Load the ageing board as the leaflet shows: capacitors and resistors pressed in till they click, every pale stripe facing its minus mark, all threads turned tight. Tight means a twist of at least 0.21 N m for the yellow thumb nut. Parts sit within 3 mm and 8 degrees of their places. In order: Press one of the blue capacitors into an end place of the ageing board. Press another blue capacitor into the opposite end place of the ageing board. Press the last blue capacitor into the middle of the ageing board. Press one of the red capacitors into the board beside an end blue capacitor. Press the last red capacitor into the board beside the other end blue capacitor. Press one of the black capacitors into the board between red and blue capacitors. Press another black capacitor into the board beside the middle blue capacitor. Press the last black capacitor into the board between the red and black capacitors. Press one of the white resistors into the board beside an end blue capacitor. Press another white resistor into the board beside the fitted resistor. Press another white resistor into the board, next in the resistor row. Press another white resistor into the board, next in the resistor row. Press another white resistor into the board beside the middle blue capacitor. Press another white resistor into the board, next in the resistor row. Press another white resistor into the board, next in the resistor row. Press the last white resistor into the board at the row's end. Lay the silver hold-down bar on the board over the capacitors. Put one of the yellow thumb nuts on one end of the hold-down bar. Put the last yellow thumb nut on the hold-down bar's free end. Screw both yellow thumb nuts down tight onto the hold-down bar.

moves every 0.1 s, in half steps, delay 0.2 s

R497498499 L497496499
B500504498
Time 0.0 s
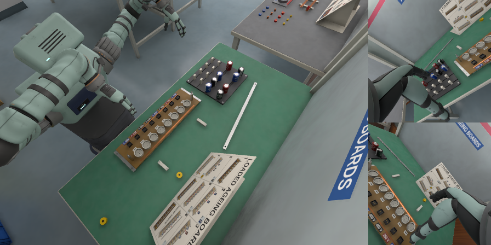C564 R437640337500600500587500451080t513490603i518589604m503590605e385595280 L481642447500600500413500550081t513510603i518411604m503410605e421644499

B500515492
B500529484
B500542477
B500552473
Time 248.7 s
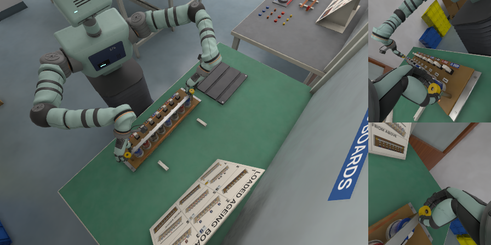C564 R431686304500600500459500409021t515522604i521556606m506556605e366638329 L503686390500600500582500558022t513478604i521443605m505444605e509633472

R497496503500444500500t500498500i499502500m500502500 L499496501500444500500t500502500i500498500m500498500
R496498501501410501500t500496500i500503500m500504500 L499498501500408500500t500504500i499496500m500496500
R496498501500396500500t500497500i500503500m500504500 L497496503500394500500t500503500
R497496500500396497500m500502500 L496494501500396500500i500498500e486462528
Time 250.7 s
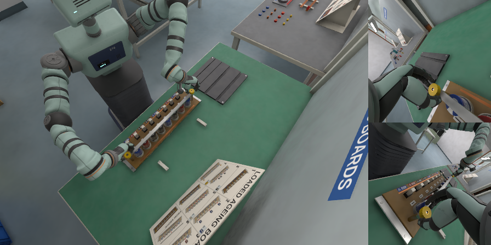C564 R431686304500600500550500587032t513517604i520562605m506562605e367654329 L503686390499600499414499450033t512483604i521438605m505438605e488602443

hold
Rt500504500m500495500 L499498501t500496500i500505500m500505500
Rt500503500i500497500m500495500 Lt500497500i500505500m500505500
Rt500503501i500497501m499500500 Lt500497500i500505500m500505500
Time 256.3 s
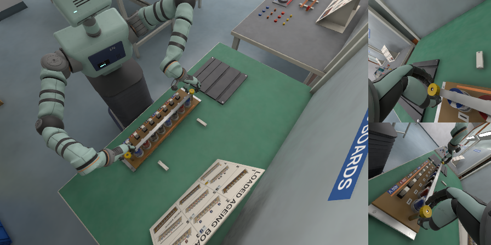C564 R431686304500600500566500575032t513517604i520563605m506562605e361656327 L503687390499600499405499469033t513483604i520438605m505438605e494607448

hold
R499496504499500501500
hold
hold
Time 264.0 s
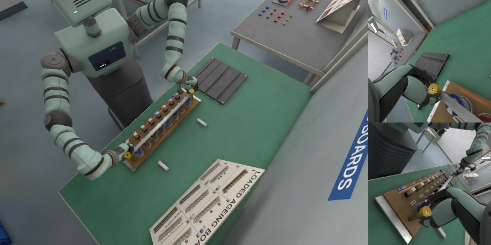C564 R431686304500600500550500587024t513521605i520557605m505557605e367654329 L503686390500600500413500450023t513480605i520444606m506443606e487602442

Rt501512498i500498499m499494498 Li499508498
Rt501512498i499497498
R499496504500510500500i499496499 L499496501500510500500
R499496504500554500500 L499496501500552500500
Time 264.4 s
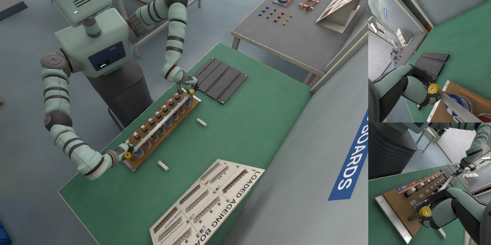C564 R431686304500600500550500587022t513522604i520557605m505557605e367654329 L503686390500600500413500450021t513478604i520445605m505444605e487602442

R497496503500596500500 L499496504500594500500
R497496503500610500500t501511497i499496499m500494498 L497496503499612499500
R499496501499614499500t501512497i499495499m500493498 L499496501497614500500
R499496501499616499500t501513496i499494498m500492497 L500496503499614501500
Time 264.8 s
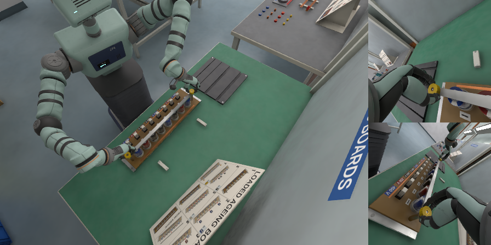C564 R431686304499600500585501553021t513522604i520557605m505557605e355658326 L503686390500600500400500496021t513478604i520444605m505444605e492604450

R497496503500614497500t501514496 L500496503500614500500
R497498503500612497500 L500496503500614500500
R497496500500610497500t501513497 L499496504499610501500
R497496500499602499500 L500496503497600503500
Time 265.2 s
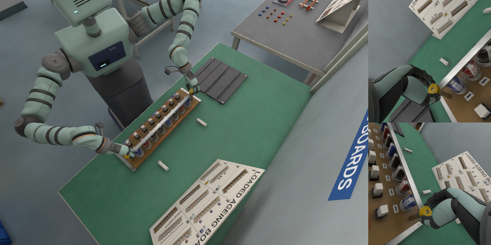C564 R431686305498600500596502470021t512523604i520557605m505557605e339655325 L503686390500600501432499574021t513478604i520445605m505444605e503615473

R496496501497594500500 L500496503496592501500
R496496501497594500500 L500496503497592500500e514542500
R497496500500600500500 L501496501500600500500
R497496500499606501500 L500496500500608503500t498486496i499509497
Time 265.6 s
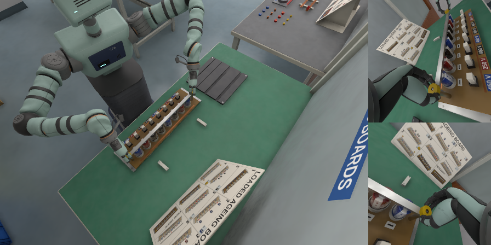C564 R431686305500600501549501413021t513524604i520557605m505558605e343649325 L503686390501600501501499600021t514478604i520444606m505444605e505621484

R496496501499612501500 L497496500499612504500
R497496503499598501500 L497496500497598503500
R496494501499552501500 L497496500499554501500
R496494501497516500500
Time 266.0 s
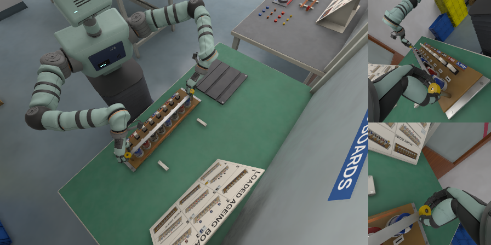C564 R431687304500600501472501404021t514523604i520557605m505557605e360641327 L503686390500600500573500569021t513477604i521444605m505444605e508630477

hold
hold
R497496503500500500500 Lt499489497i498509498m501507498
hold
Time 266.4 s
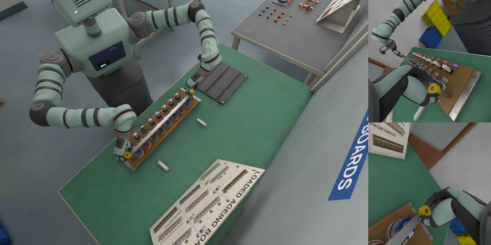C564 R431686304500600500458500409021t514523604i520557605m505556605e366637329 L503686390500600499582500557021t513477604i521444605m505444605e509633473

R496496501
hold
Rt499509498i499495499m500495499 Lt499492498i499506498m500505498
R496496501500496500500t500503500i500498500m500499500 Lt500498500i500502500m500501500
R496496501500494500500t500499500i500501500m500501500 L499496501500496500500t500501500i500499500m500499500
R496498501501488499500t500499500i500502500m500501500 L499496501500490500500t500501500i500499500m500499500
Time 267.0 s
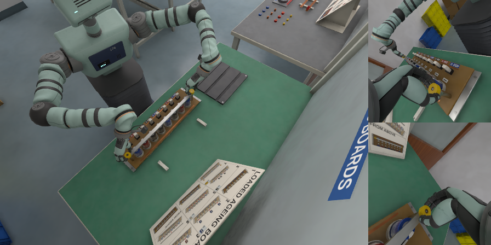C564 R431686304500600500457499410021t514523605i520557605m505556605e366637329 L503686390500600500582500558022t513478604i520444606m506444606e509633472

R497498503501474499500t499499500i500502500m500502500 L497496503500476500500t500502500i500498500m500498500
R499498501500438500500t500498500i500503500m500503500 L499498501501438499500t500502500i500498500m500498500
R499498501500406500500t500497500i500503500m500504500 L499498501501406499500t500504500i500495500m500495500
R496496501501396499500 L496494501500396500500
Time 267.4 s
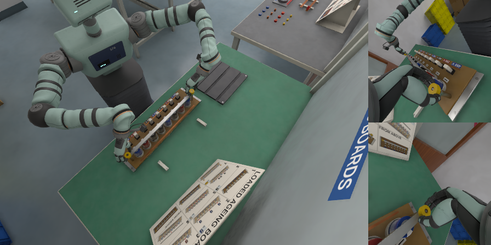C564 R431686304500600500467500405025t514521605i520559605m505558605e363639328 L503686390500600500576500565026t513480605i521442606m506441606e509632475

R496496501500398497500t500497500i500499500 L496494501497398500500m499498499e486464528
R497496500500400497500t499498500i500499500 L496496501497402500500i499500499
R499496499501404499500i500499500 L496496499499406501500
R499496499501402499500i500501500 L499496499500402500500
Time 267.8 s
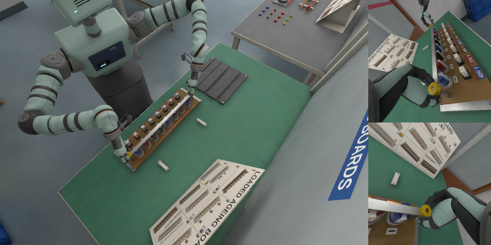C564 R431686305499600500539501408031t514518605i520562605m505562605e347648325 L503687390500600501512499599033t513483604i521437606m506437606e506626485

R497498500500394497500 L499496501500394497500
R497496500500388497500 L497496500500388497500
R499496499501388499500 L499494499500386497500e485460400
R500496500501390499500 L499496499500388497500
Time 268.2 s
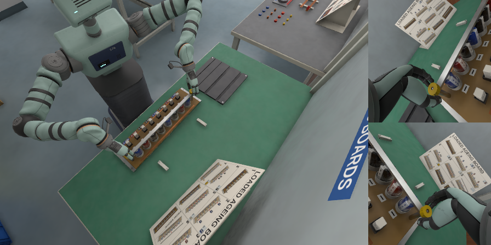C564 R431687305498600500592502460032t513517605i520562605m505562605e338654325 L503687391498600501441499581033t513484604i520438605m505438605e505621480

R501496501501388499500 L500496500503388497500
R500496503501388499500 L500496503503388497500e448456385
R500496503501388499500 L497496503504388499500e431450388
R500496503500414500500 L497494503503414497500e427450409
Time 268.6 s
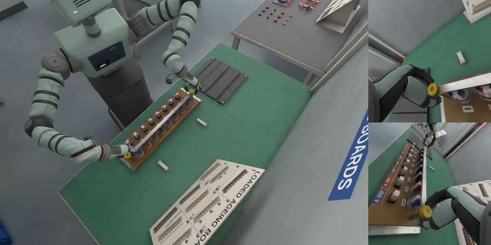C564 R431687304499600499590501543032t513517605i520562605m505562605e349658325 L503687390498600499400498508033t513484604i520438605m505438605e500612459

R500494506499458501500 L499490501500458497500
hold
hold
hold
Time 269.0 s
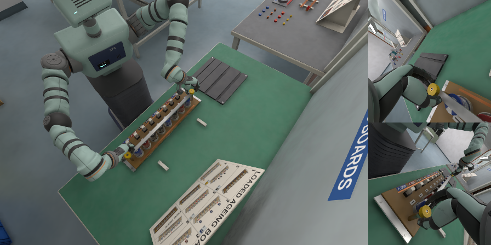C564 R431687304501600501550499587032t513517605i520562605m505562605e367654329 L503686390500600499413499451033t513484604i520438605m505438605e488603443

L500498500
hold
R499496501
hold
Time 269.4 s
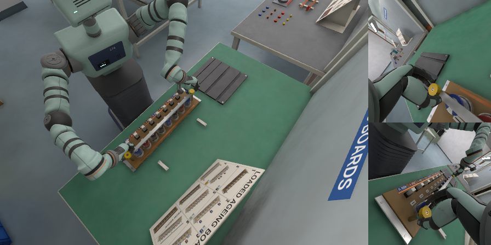C564 R431686304500600500549500587032t513517605i520562605m505562605e368654329 L503686390500600499413499450033t513484604i520438605m505438605e487603442

R497498503
hold
hold
Rt500504500i500497500m500497500 Lt500497500i500501500m500502500
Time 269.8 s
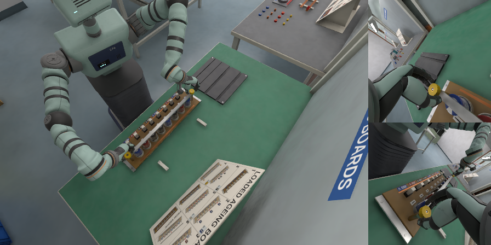C564 R431687304500600500549500587032t513517605i520562605m505562605e368653329 L503686390500600499413500450033t513484604i520438605m505438605e487603442

Rt500506500i500495500m500495500 Lt500495500i500503500m500505500
Rt500506500i500495500m500495500 Lt500495500
Rt500506500i500495500m500495500 Lt500495500i500503500m500505500
Rt499501500i500497500m500499500 Lt500498500i500503500m500505500
Rt500506498m500497498 Lt500501500i500503501m500502500
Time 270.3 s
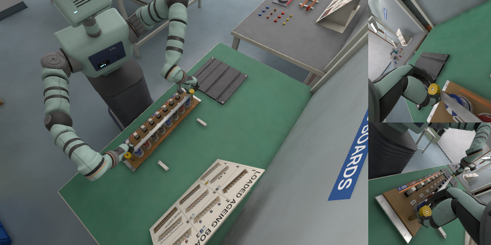C564 R431687304500600500550500587024t513521605i520558605m505558606e368653329 L503686390500600500413500450026t513480605i520440605m505442605e487603442

Rt501512496i499495498m500494497 Li500503501m500499500
Rt501516495i499493498m500492497 Lt500498499i500499500m500501499
Lt500491498i500502499m500504499
Lt501487497i500504498m500507498
R499494504500508500500t500512497i499494499m500493498 L499498501500508500500t501489498
R499496504499548501500t500510498i499495499m500494499 L500498503500548500500
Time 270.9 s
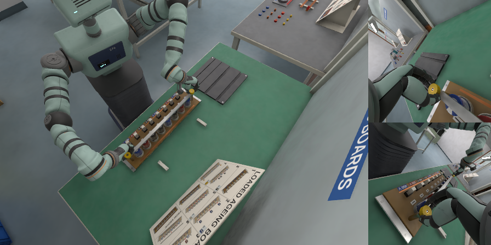C564 R431687304500600500550500587021t513523604i520557605m505557605e368654329 L503686390500600500413500450024t513479604i520442605m505443605e487603442

R497496503499592501500 L500498503500590500500i499504499
R497496503499612499500t501511497m499494498 L500496503500610500500t501488497m500506498
R499496501500616497500t502512496i499494498m499492497 L500498503499614501500t500487496i499505499m500507497
R499496501500614497500t502514496 L499498501497614500500t500486496i499506499e546550606
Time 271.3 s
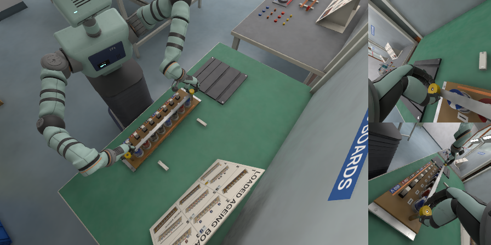C564 R431687304498600500577502564021t512523605i520557605m506558606e356657326 L503686390500600500401500484021t513478604i520443605m505444605e493604450

R499496501500614497500t502515496i499493498 L500498503497614500500
R499496501500610497500t501515496 L500496503499612501500
R499496501499606499500e504478499 L500496503499608501500t499486496
R497496500499600499500 L499498501497600500500
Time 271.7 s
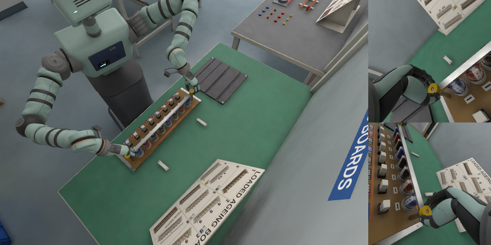C564 R431687304498600500598502482021t513523604i520557605m505557605e338654325 L503686390500600501423499564021t514477604i520443605m505444605e503614473

R497496500499592499500 L500496500497592500500
R497496500499592499500 L500496500499590501500e514540503
R497496500500600500500 L500498500499598501500
R497496500500606500500 L500498500499606501500
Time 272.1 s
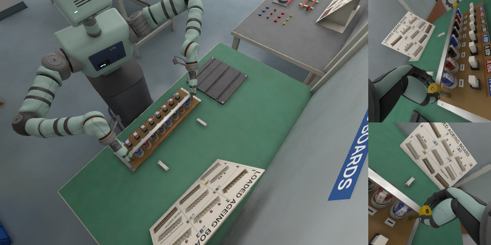C564 R431687304499600500559501420021t513523604i520557605m505557605e342649325 L503686390500600501490499599021t514477604i520443605m505444605e504621484

R497496500499610501500 L499496499499612501500
R497496500499602501500 L497496500497604503500
R497494500497562500500 L497496500497562503500
R494494500497522500500 L496496499500522500500
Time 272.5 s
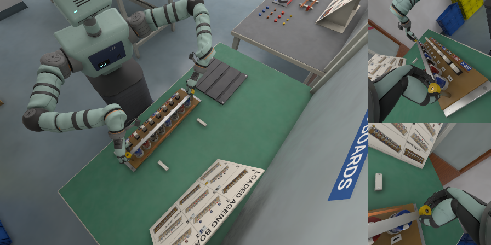C564 R431687304500600501485501401021t514523605i521557605m505557605e359642327 L503686390501600501563499578021t514476604i520443605m505444605e508630478

Rt501513496i499495499m500494498 Lt498488496m500509497
Rt501514496m500493498
Rt500515495i499494498 Lt497492498i499505499m500506498
R496496501500500500500
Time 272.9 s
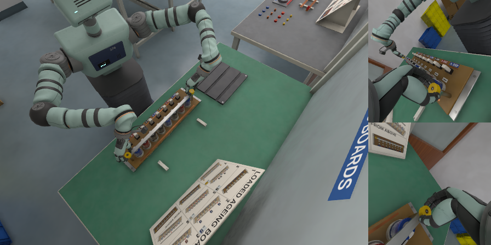C564 R431687304500600500458500409021t514523605i520556605m505556605e366637329 L503686390500600499582500557021t514476604i520443605m505444605e509633472

Rm500493497
Li500504499
hold
hold
Rt500509498i499497499m500496499 L497496500500498500500t499495499i499502499m500503499
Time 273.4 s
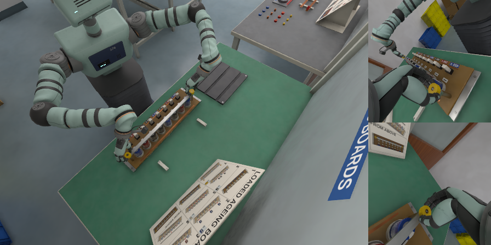C564 R431687304499600500457499409021t514523604i521556605m506556605e366637329 L503686390500600500582500557021t513477604i520443605m505444605e509633472

R496496501501494499500t500501500i500499500m500499500 L497496500500496500500t500499500i499500500m500501500
R496496501500488500500t500499500i500501500m500501500 L496496501500490500500t500501500i500499500m500499500
R496496501499478499500t500499500i500502500m500502500 L496496501500478500500t500502500i500498500m500498500
R496498501501444499500t499499500i500502500m500502500 L499498501500442500500t500502500i500498500m500498500
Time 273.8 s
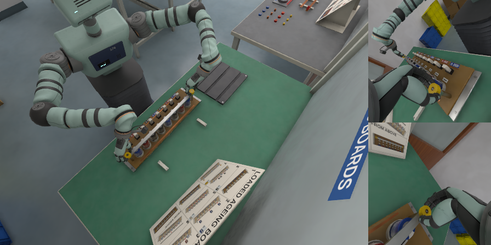C564 R431687304499600500459500409022t514522605i521557605m506557606e366637329 L503686390500600500581500558022t513478604i520443605m505444605e509632472

R496498501501410499500t499498500i500503500m500503500 L499498501500406500500t500502500i500497500m500497500
R496496501501398499500t500496500i500503500m500504500 L496494501500396500500t500503500m500497500
R497496500500400500500t500496500 L496494501500398500500i500498500e486462525
R499498499499404499500t499498500 L497496500499402499500m500498500
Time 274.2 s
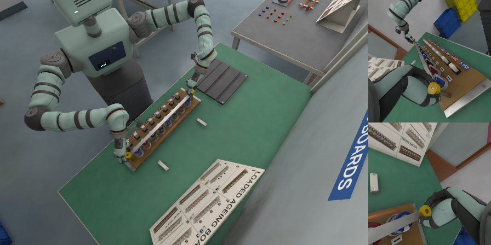C564 R431687304499600500498500400026t514520605i521559605m506559606e356643326 L503687390500600501550499587027t513480604i520440605m505441605e508630481

R499498499500406497500 L497496500499406499500
R497496500501404499500 L497496500499404499500
R497496500501398499500 L497496500499394499500
R499496499501392496500 L499494499499388499500
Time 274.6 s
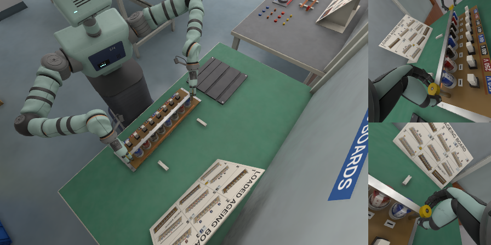C564 R431687304498600500565501424032t513517605i521561605m506562606e342651325 L503687390500600501478499598032t513483604i520438605m505438605e505623484

R499496499501390496500 L500496500499386499500e483460401
R499496499501390499500 L500496500501384499500
R500496500501390499500 L500494500503384497500
R500494503500406497500 L499494501503386497500
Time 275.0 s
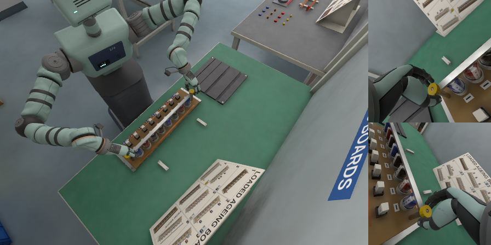C564 R431687304499600500600501494032t513517605i521561605m506562606e340656325 L503687390498600499413499550032t513483604i520438605m505438605e503617470

R500494506500450497500 L497496503504390499500e435456389
R500494506500486500500 L497496503504404499500e413444395
L496490501501446496500e431458430
L497490500500482497500t500501500
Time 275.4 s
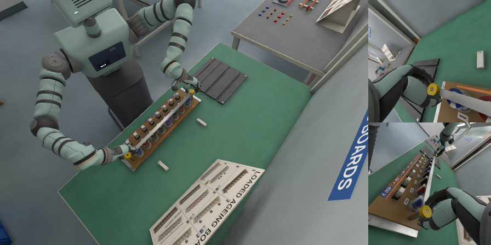C564 R431687304500600500584500554032t513517605i521561605m506562606e351658326 L503687390498600500405498467032t513483604i520438605m505438605e493607448

R500496503
L503498503500500500500
hold
Rt500502500m499498500 Lt500499500i500501500m500501500
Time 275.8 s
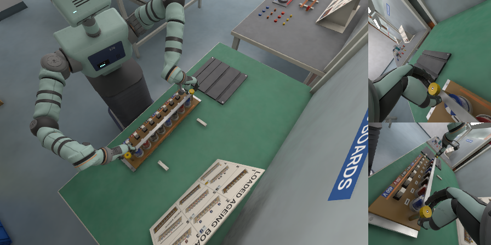C564 R431686304500600500584500555032t513517605i521561605m506562606e352658326 L502686390499600500416499445033t513483604i520438605m505438605e484601440

Rt500506500i499496501m499494500 Lt500495500i500505500m500505500
Rt500506500
Rt500506500i500495500m500494500 L500498503t500495500i500505500m500505500
Rt500505500i500493500m500499500 Lt500496500i500505500m500505500
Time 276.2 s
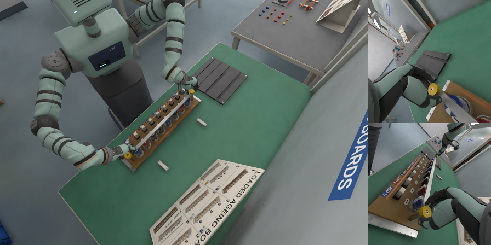C564 R431687304500600500584500555029t513519605i520561605m505560606e352658326 L503686390500600500416500445030t513482604i520440605m505440605e484601440

Rt500500499i500493499m500500499 Lt500498500i500499500m501500500
Rt500505498i499497499m500496498 Lt500495499i499501499m500502499
R499498501t501510497i499496498m500493497 Lt501490497i499504499m500504498
Rt501512497i499495498m500493498 L499498501500502500500t501485496i499508498m500507497
R499496501500528500500 L500498503500530500500
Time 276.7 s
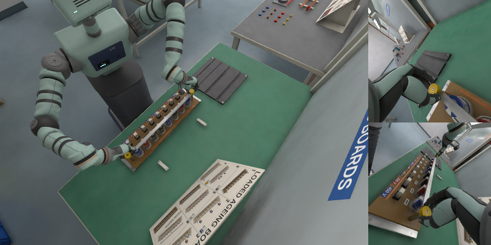C564 R431686304500600500584500555023t513521605i520556606m505558605e352658326 L503686390500600500416500445023t513479605i520443605m505443606e484601440

R499496501500570500500 L500498503500568500500i499508498m500508497
R497496503499592501500t500512497m500493498 L500496503499588499500
R497498503499596499500t501513497i499493499m500492498 L500496503499594499500t501486496m500507498
R499498501499596499500t501514496i499492498m500491497 L500498503500596500500
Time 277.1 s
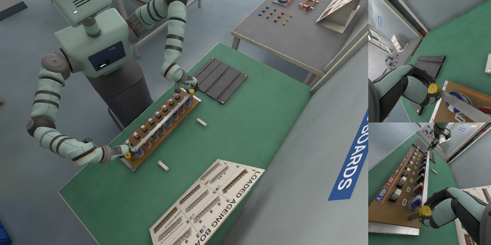C564 R431687304499600500595501532021t513523604i520556605m505557605e346658325 L503686390500600500405500468021t513477604i520444605m505444605e488601445

R499496501499596499500 L499498501499596501500
R499498501499596499500 L499496501499596501500
R497498500499596499500t502514496 L500496503499598501500
R497496500500596500500 L500498503499598501500
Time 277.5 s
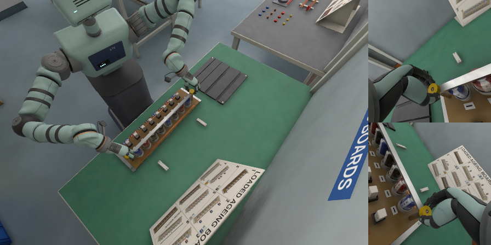C564 R431687304499600500592501461020t512523604i521556605m506557606e338652325 L503687390500600500408500539021t513477604i520444605m505444605e499608464

R497496500500596500500 L499498501497594500500
R497496500499568499500 L500496500497566500500e503512528
R497496500499528499500 L500496500497528500500
Rt505514496
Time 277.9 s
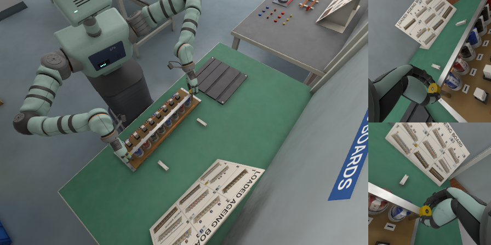C564 R431687304499600500543501410020t512523604i521556605m506557605e346647325 L503687390500600500457500591020t514477604i520444605m505444605e503617481

Lt497486496i499507498
R497498500 L497496500
Rt506515496i497493498
hold
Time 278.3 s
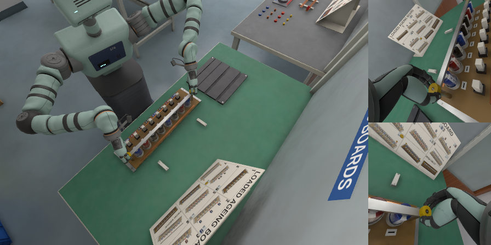C564 R431687304500600500532500405020t511523604i521555605m506557605e348646325 L503686390500600499469501595020t516477604i520444605m505445605e503617483

hold
Lt496486496
hold
Rt507515496
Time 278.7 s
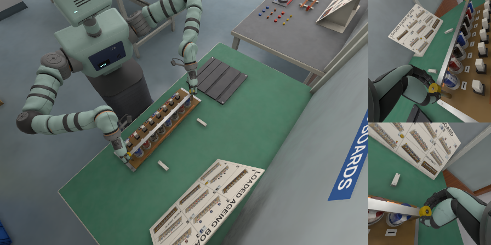C564 R431687304500600500532500405020t511523604i520555605m506557605e348646325 L503686390500600499469501595020t516477604i520444605m505445605e503617483

hold
hold
Rt504509498i499496499m499495499 Lt497491498i500504499m500503499
Rt500502500i500499500m500499500 Lt500499500i500501500m500501500
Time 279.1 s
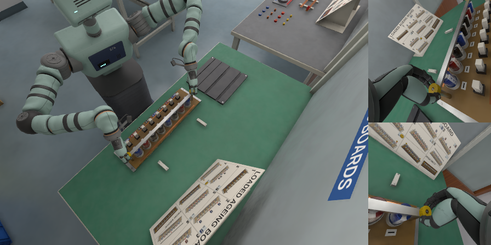C564 R431687304500600500532500405020t512523604i520555605m506557605e348646325 L503686390500600499469501595020t515478604i520444605m505445605e503617483

Rt500499500i500501500m500501500 Lt500501500i500499500m500499500
Rt500499500i500502500m500502500 Lt500501500i500498500m500498500
Rt500498500i500502500m500502500 Lt499501500i500498500m500498500
Rt500498500i500502500m500503500 Lt499502500i500497500m500497500
Rt501494500i499506500m500505500 Lt499505500i500495500m500494500
Rt501495500i499505500 Lt498505500
Lt498503500
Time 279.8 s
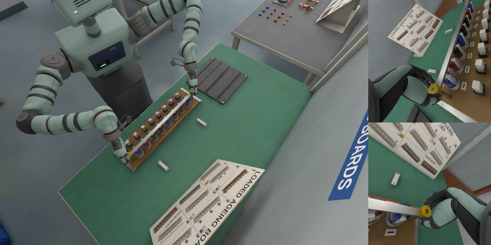C564 R431687304500600500532500405027t511520605i521559606m506560606e348646325 L503686390500600499469501595027t515481605i520441605m505442605e503617482

hold
R499496501500488500500 L497498503500488500500
R497498503500456500500 L497500503501454501500
R496500501500428500500 L497500500501426501500
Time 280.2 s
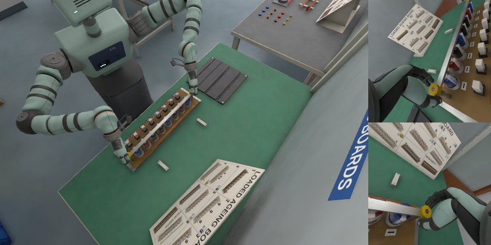C564 R431687304500600500533500406035t512515605i520563606m506564606e348646325 L503686390500600499468501595035t513485605i520437605m505437605e503617483

R496498499500416500500 L496498499501418499500
R496498499501416499500 L497496500500416497500e483466424
R497498500501416499500 L499496501500416497500
R497496500500428497500 L499496501501428499500
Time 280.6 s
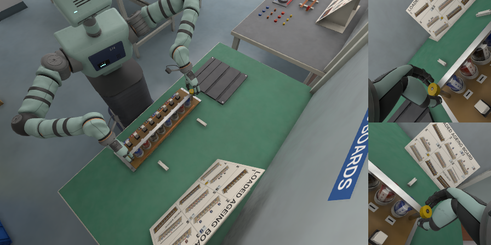C564 R431687304499600500576501435035t512515605i520563606m506564606e340650325 L503687390499600500424499565035t513485605i520437605m505437605e502614475

R500496500500462497500 L499496501501460499500
hold
hold
R499496504500500500500
